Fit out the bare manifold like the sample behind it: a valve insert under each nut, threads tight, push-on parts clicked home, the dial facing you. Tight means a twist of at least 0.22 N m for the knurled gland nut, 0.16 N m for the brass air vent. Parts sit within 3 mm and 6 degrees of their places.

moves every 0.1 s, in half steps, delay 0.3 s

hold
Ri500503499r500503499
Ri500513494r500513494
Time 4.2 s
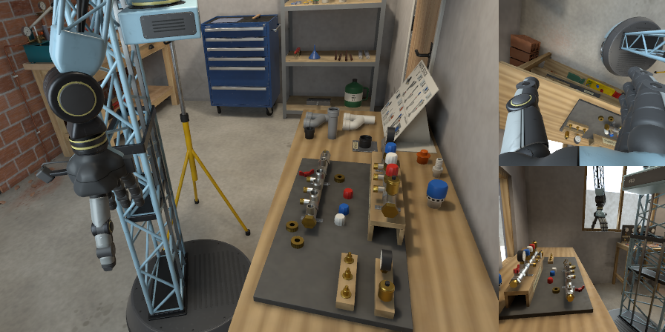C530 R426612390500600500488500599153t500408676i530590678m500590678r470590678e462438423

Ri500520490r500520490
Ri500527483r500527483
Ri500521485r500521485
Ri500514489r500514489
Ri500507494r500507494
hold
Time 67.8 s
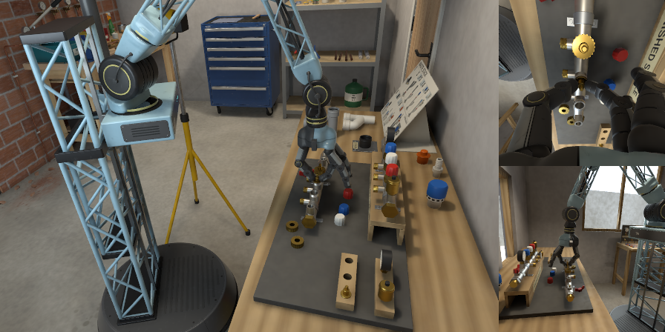C530 R544653491504600499595496471010t500481676i530594676m500514678r470594677e487482500

R495460494502496501500t500495500i500502499m500505500r500502499
R491458481502490501500t500491500i500515492m500509500r500516492
R482472453502486501500t500489501i500520489m500512501r500517491
R470488428502484501500t500488500i500520488m500513500r500516490
R459504402500484503500i500516489r500513491
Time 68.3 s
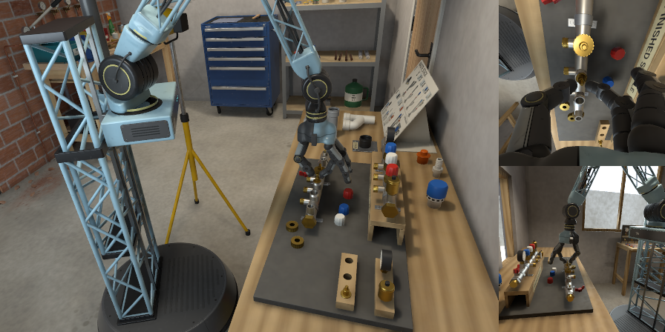C530 R544649491504600499596496471014t500479675i530594676m500516677r470594676e484479499

R453512386500484503500t500495500i500511492m500506500r500512490
R450522381500484503500r500509492
R450530381500484503500i500502498r500506495
R452544388500484503500i500503497
R457554398499484502500
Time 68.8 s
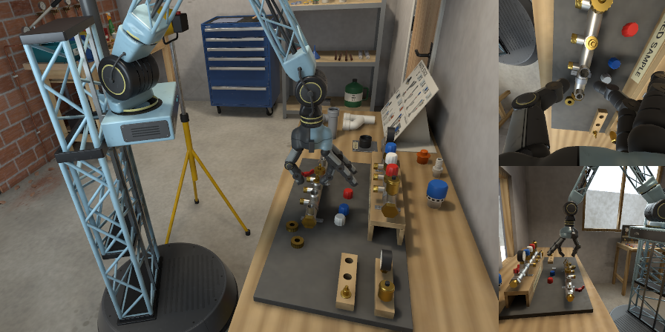C530 R537645474503600500599497484043t500466676i530620661m500532678r470617664e476477486

R465560421499484502500e501544432
R477558447499486502500e508544447
R488546472497490500500e513534468
R494532488497494500500i500504496e515522486
R498518499e511512498
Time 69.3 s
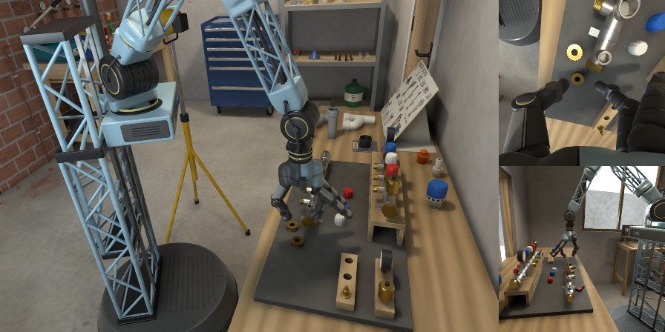C530 R525655446501600501600499498046t500465676i530622660m500533678r470625657e473486465

R500510500e507508500
Re503504502
R500500500
hold
hold
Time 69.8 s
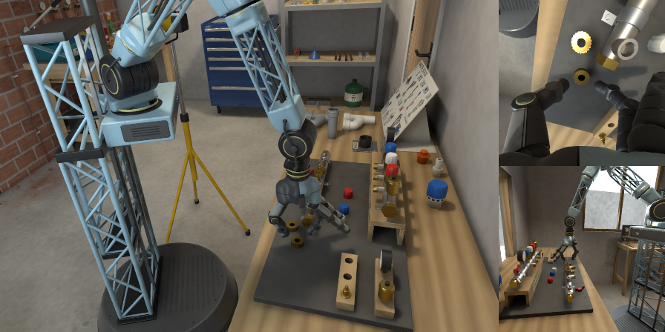C530 R523665441500600500600500505046t500465676i530622659m500533678r470625657e475492459

R500510500
R502520501
R500530503
R500532503
R500526500
